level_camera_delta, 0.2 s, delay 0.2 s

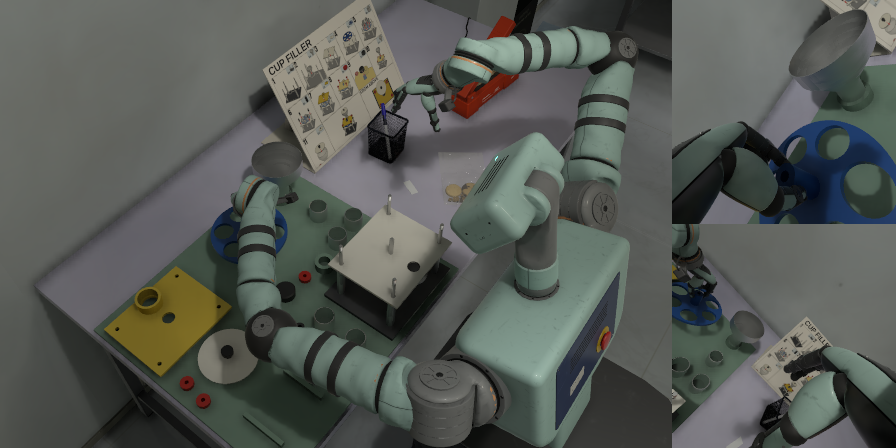R 152 898 1004, 0 100 0, -78 0 62, 81, tips 13 -10 103, 18 89 104, 3 90 105. L -210 1124 922, 0 100 0, 59 1 -81, 9, tips 13 -24 104, 13 -54 105, 5 -37 56. Base. Camera 1993, -1 78 63, 100 1 0

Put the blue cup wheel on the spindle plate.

R500500500 L548420486499516500491t502482494i502518493m500500498 B500500500
